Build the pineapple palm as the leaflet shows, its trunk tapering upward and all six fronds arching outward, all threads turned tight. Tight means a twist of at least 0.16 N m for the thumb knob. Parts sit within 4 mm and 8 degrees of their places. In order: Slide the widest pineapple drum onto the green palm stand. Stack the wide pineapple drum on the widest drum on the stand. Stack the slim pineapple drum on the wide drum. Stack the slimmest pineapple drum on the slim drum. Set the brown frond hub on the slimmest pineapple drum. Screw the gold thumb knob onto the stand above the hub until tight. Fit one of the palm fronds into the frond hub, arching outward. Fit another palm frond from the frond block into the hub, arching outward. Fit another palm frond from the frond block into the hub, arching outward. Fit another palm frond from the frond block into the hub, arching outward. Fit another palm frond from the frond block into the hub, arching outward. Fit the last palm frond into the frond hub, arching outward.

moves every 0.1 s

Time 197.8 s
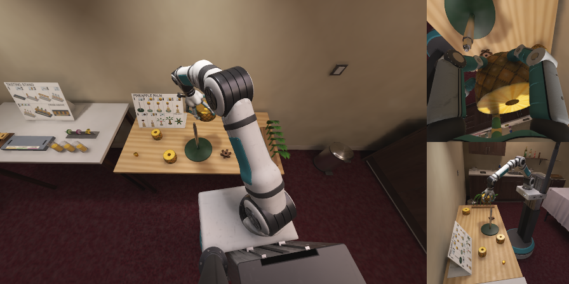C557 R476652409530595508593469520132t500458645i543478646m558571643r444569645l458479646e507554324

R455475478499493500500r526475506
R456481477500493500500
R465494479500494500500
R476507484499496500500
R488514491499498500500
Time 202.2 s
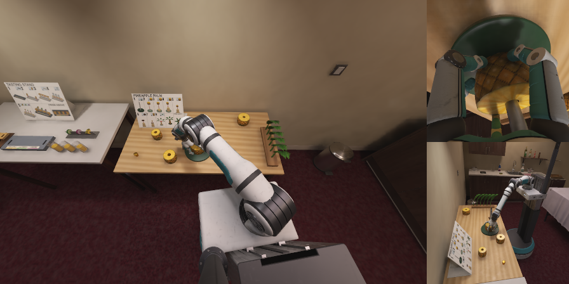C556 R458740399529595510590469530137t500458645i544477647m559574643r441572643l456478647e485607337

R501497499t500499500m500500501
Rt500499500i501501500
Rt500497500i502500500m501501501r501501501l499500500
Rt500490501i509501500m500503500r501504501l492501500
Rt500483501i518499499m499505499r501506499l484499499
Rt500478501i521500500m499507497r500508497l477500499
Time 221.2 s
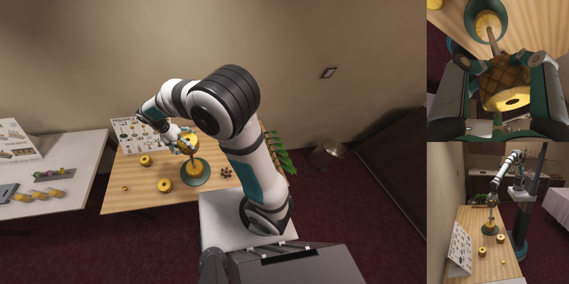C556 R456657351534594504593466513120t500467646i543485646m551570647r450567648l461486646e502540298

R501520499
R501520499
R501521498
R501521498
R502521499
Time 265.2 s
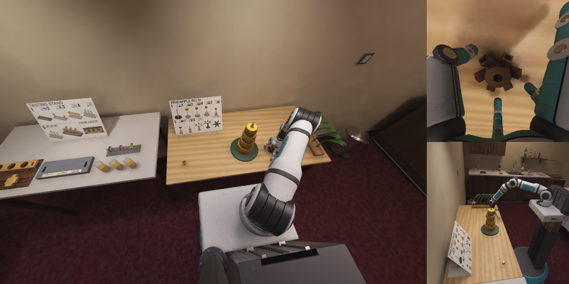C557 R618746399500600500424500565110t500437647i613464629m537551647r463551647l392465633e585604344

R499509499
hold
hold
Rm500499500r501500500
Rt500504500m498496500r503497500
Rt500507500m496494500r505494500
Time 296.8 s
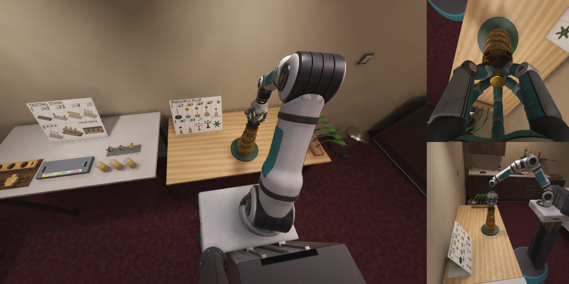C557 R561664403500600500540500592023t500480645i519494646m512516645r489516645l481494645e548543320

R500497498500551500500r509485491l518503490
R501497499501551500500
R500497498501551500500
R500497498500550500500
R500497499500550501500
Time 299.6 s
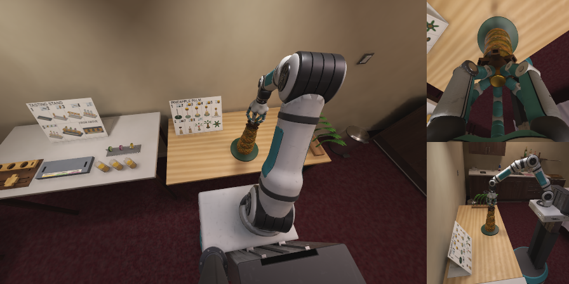C557 R561663402500600500508500400025t500479646i520493646m512517646r488517646l480493646e548543319

Rm501501500r499501500
R500498498500485500500t500499500i501500500l499500500
R500500499500464500500t500498500i501499500m501501500r499501500l498499500
R500500499500452500500t500493500i506498499m504505499r497504500l494498500
R500500498500449500500i507498499r497505500
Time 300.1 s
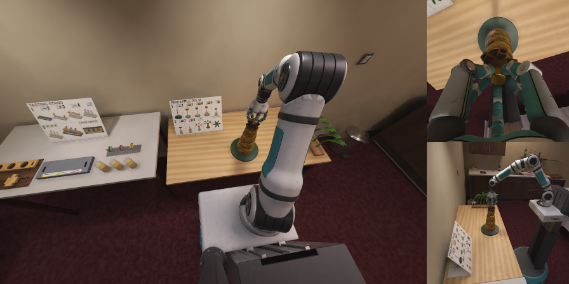C556 R561662403500600500551500414031t500476646i522493646m514519646r486519646l478492646e548542319

R500500498501449500500i506498500m503504500r497505500l495499500
R501500499501450500500t500498501i503499501l497499501
R501499499500450500500
R501499499500449500500m501501501r499501501
R500499499500449500500l499500500
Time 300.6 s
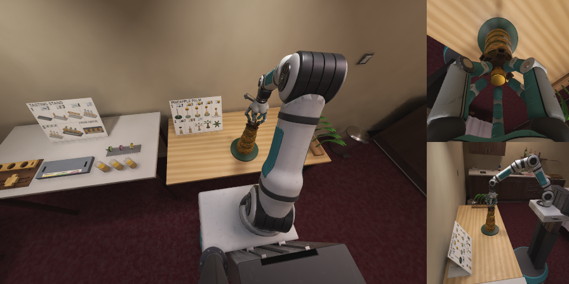C556 R561662403500600500600500494042t500471647i528491647m517523646r483523646l473491647e548542319

R500499498500450500500
R500500499500450500500
R501500499500449500500
R501499499500449500500
R501499499500450500500
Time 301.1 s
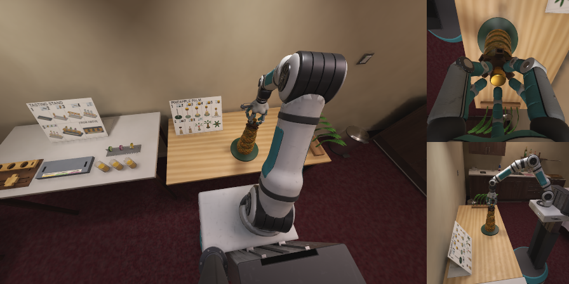C556 R561663403500600500562500579043t500471647i528491647m517524647r483524647l472491646e548542319

R500499499500450500500
R500499499500449500500
R500499499500449500500
R500500499500449500500
R500500499501450500500
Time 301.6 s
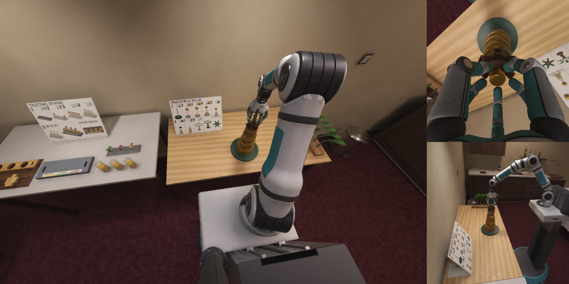C556 R561663403500600500470500595043t500471647i528491647m517524647r483524647l472491646e548542320

R501499499501450500500
R501499498500449500500
R501499499500449499500
R500499499500450499500
R500499499500450500500
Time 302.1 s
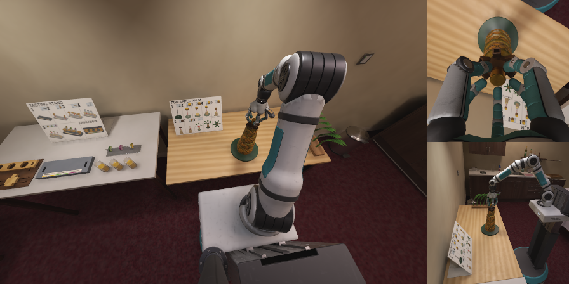C556 R561663403500600500405500530043t500471647i528491647m517524647r483524647l472491646e548542319

R500499499500449500500
R501500499500449500500
R500500499500450500500
R500499498500450500500t500502500i498501500m498498500r502498500l502501500
R500499498500449500500t500506500i495502500m496495500r504495500l505502500
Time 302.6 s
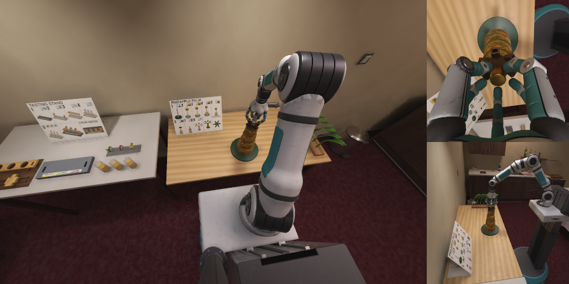C557 R561663403500600500421500438042t500471647i528491647m517523647r483524647l472491646e548542320

R501499499501451500500t500509500i491503500m494493500r506492500l508503500
R501499499501467500500t500510500i489503500m494491500r506491500l510503500
R501499499500487500500t500506500i492502500m497495500r504495500l510503500
Rt500500499i499500499m499499499r502497499l505501500
R500500499500501500500t500506496i492502495m495493495r506493495l506502496
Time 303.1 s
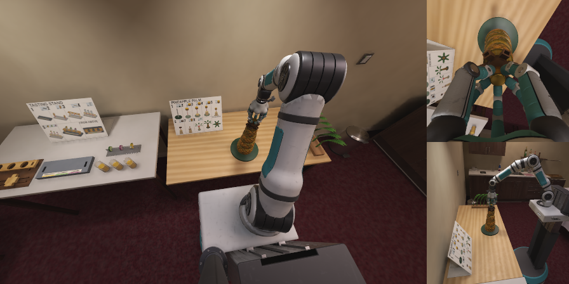C556 R561663403500600500460500408026t500479648i520494648m512518648r488517648l480494648e548542320

R500500499500518500500t500512494i484505491m491486491r510486491l513504492
R501500499500538500500t500513494i482505491m490485491r510486491l514505491
R501499499500548500500i482506490r510486490l515504491
R500499498500551500500t500514493i481506489m488484489r511484489l517504490
R500499498500551500500t500516492i478507487m487482487r513482487l519505488
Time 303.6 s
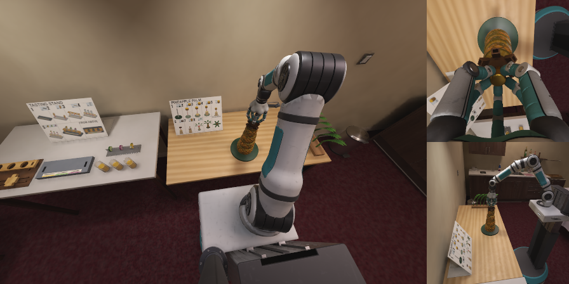C557 R561663403500600500412500453023t500480647i519494647m511516647r489516647l481494646e548542319

R500499498500551501500
R500499498500551501500r513482487l520505488
R500499498500551500500
R500499498500550500500
R500499498500550500500
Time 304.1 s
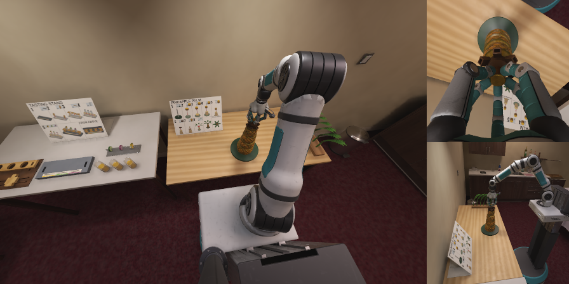C557 R561663403500600500411500546023t500480647i519494647m511516646r489516647l481495646e548542319

R500499498500551500500
R500499498500551500500
R500499498500551501500
R500498498500551501500
R500498498500551500500
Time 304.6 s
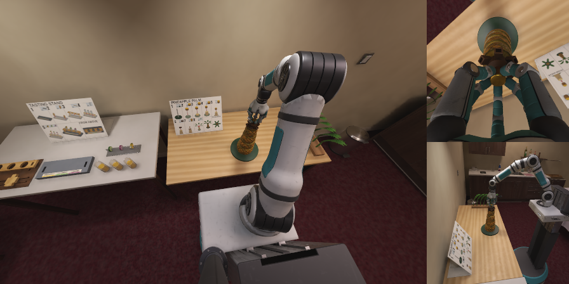C557 R561663403500600500488500599023t500480647i519494647m511516647r489516647l481495646e548542319

R499498498500550500500
R499498499500550500500
R500498499500551500500
R499498499500551500500i479507487m488481488l520504488
R499498499501551500500
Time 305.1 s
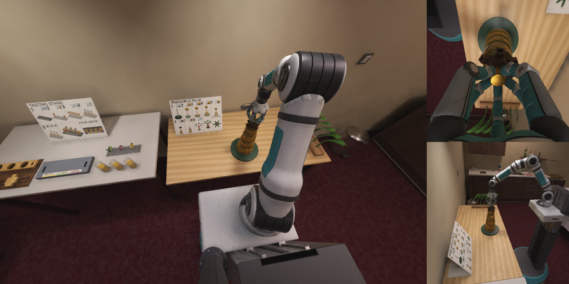C557 R561663403500600500575500566023t500480647i519494647m511516647r489516647l481495646e548543320

R500498499501551500500
R500498499500551500500
R499498499500550500500
R499498499500550500500
R500498499500551500500
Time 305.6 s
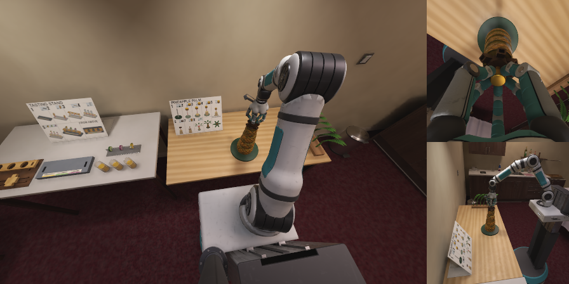C557 R561663403500600500597500476023t500480647i519494647m511516647r489516647l481494646e548543320

R500498499500551500500
R500498499501551500500
R500498499501551500500
R500498499500551500500
R500498499500548500500
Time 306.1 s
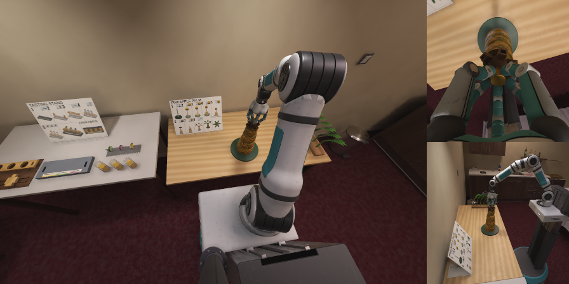C557 R561663403500600500535500406023t500480647i519494647m511516647r489516647l481494646e548542319

R500498499500531500500
hold
R500498499500502500500
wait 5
R500499499m489480487r512481487l520503488
hold
hold
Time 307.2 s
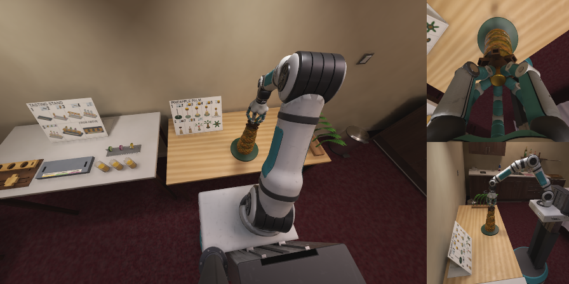C556 R561663403500600500508500400023t500480647i519494647m511516647r489516647l482494646e548542320

R500498499t500509496i488504494m493489494r507489494l511502494
Rt500501500i499500500m499499500r501499500l501500500
Rt500499500i501500500m500501500r500501500l499500500
R500498499500496501500
R501499499500478500500t500499499i500500499m500500499r500500499l500500499
R501499499500460500500i500500499m500500499r499500499l499500499
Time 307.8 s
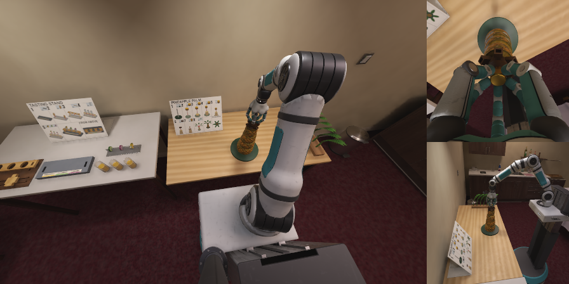C556 R561663403500600500530500405027t500478647i521494647m512518647r487517647l480493646e548542320

R500499498500451500500t500496499i503498499m503503499r497503499l496499499
R500499499500449500500t500493500i507497500m506507499r495508499l492497500
R500499499500449500500r495507500
R501500499500450500500m503504500r497504500
R501500499500450500500
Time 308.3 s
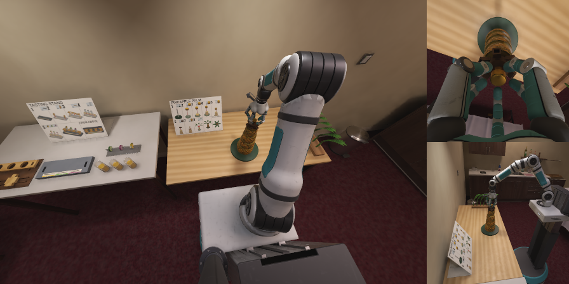C556 R561663403500600500596500470043t500471647i528491647m517525646r483524646l472491646e548542320

R501499499500449500500m500499500
R500499498500449500500
R500499498500449500500
R500499499500449500500i499500500
R501499499500450500500
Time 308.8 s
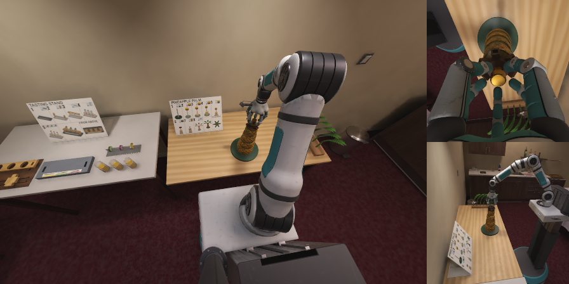C556 R561663403500600500578500563043t500471647i528491647m517524646r482524646l472491646e548542319

R501500499500450500500
R501500499500449500500
R500499499500449500500
R500499499500449500500
R500499499500449500500
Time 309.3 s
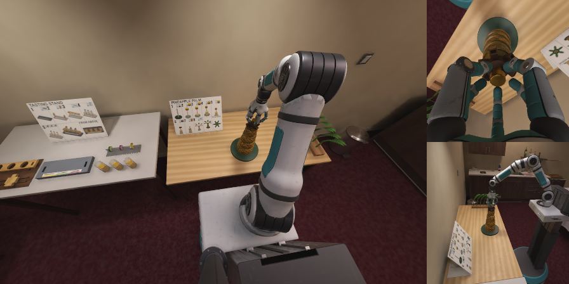C556 R561663403500600500492500600043t500471647i528491647m517524646r482524646l472491646e548542319

R500500499500450500500
R501500499500450500500
R501499499500449500500
R500499499500449500500
R500499499500449500500
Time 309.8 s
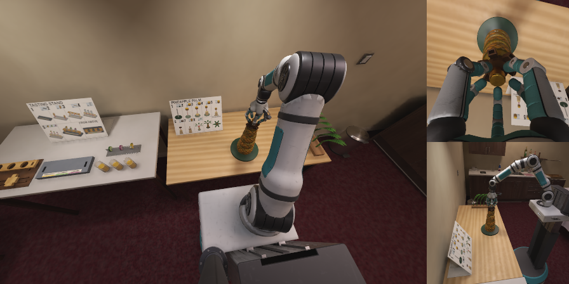C556 R561663403500600500414500550043t500471647i528491647m517524646r482524646l472491646e548543320

R500499499500449500500
R501499499501450500500
R501500499501450500500
R500500498500449499500
R500499499500449499500
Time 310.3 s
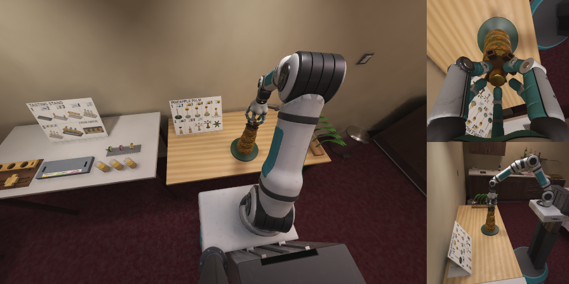C556 R561664403500600500410500457043t500471647i528491647m517524646r482524646l472491646e548543320

R500499499500450500500t500503500i496501500m499498501r502498501l502501501
R501499499500450500500t500507500i493502500m497496501r504495501l505502501
R501499499500454500500t500510500i490503500m495493500r506493500l508503500
R500499499500473500500t500511500i489504500m493491500r507491500l511503500
R500500498500491500500t500505499i494502499m496495499r504494499
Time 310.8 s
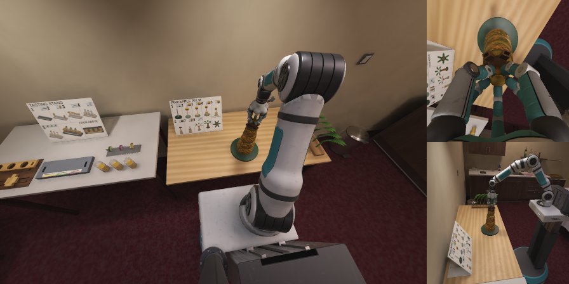C556 R561663403500600500461500408026t500480648i520494648m513517648r488517648l480493647e548543320

R500500498t500500499i499500498r501499499
R500500498500505501500t500506497i491502496m496494497r505494496l506502497
R500500499500524501500t500513494i483505491m492488492r510488492l513505491
R500500499500543500500t500516493i480507489m489485490r511485490l517506489
R500499498500550500500t500514493
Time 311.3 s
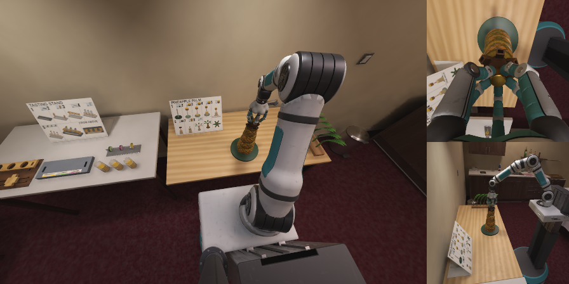C557 R561664403500600500426500433023t500481647i519494647m512516647r489517647l481494647e548543320

R500499498500551500500t500515492i479507488m488485489r511483489l518505489
R500499498500551500500t500516491i478508487m487483488r512481488l520505488
R500499498500550500500t500517491i477508486m487482487r513481487l521506487
R500499499500550500500
R499499499500551500500
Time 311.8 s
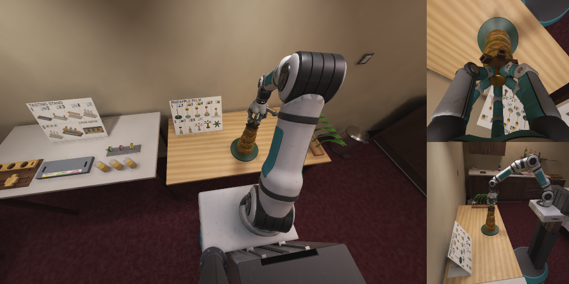C557 R561664403500600500403500523023t500481647i518494647m512516646r489516647l481494647e548543320

R499499499500551500500
R500499499500551500500
R500499499500551500500
R500499499501551501500
R500499499501551501500
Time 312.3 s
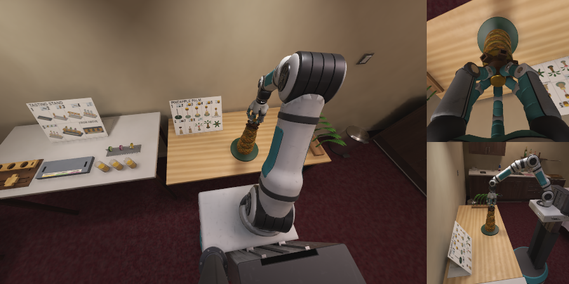C556 R561664403500600500464499593023t500481647i518494647m512516647r489516647l481494647e548543320

R500499499500550500500
R500498499500550500500l522505487
R500498499500551500500
R500499499500551500500
R500498499500551500500
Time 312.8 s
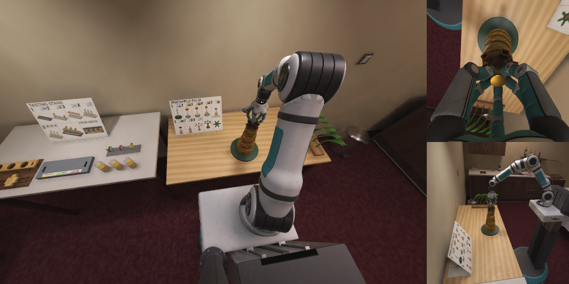C557 R561664403500600500557500582023t500481647i518494647m512516647r489516647l481494647e548543320

R500498499500551500500
R500498499500551500500
R500498499501550500500
R500498498501550500500
R500498498500551500500
